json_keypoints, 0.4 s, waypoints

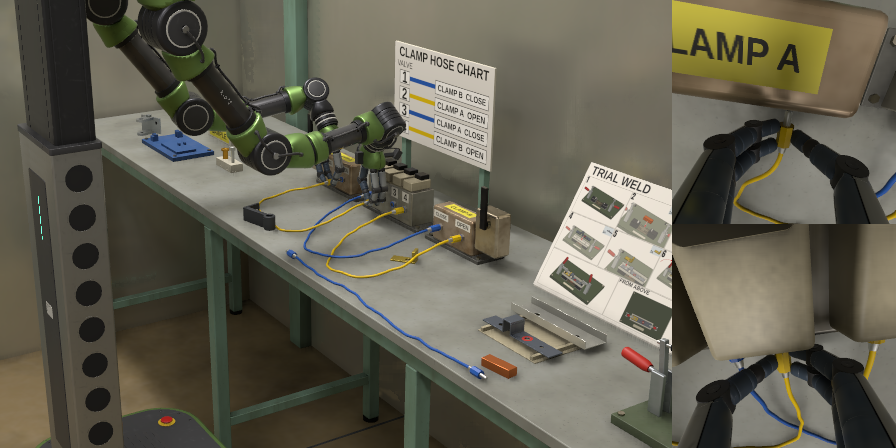R 641 -149 57, -1 0 -100, -4 -100 1, 10, tips 0 -14 144, 12 12 146, -12 13 146. L 640 53 57, 1 0 -100, 6 -100 0, 11, tips 0 15 145, 12 -12 146, -12 -13 146. Base. Camera -824 -2383 976, 49 80 -35, 85 -52 0
{"right": {"points": [643.0, -148.0, 177.3, 642.0, -133.6, 57.2, 640.8, -163.5, 57.4], "thumb": [0.0, -14.3, 143.7], "index": [11.5, 12.4, 146.3], "middle": [-11.5, 13.0, 145.7]}, "left": {"points": [638.5, 52.5, 177.2, 641.1, 37.8, 57.1, 639.2, 68.3, 57.2], "thumb": [0.0, 14.8, 145.5], "index": [11.5, -12.4, 145.9], "middle": [-11.5, -13.4, 145.6]}, "base": [0.0, 0.0, 0.000]}

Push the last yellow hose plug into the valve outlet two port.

{"right": {"points": [653.9, -147.7, 177.7, 652.2, -138.4, 57.6, 651.3, -158.4, 57.8], "thumb": [0.0, 9.7, 132.7], "index": [11.5, -12.6, 133.3], "middle": [-11.5, -12.0, 131.7]}, "left": {"points": [649.1, 52.7, 178.4, 650.4, 43.0, 58.4, 649.1, 62.9, 58.4], "thumb": [0.0, -6.3, 135.9], "index": [11.5, 5.5, 137.9], "middle": [-11.5, 5.6, 136.6]}}
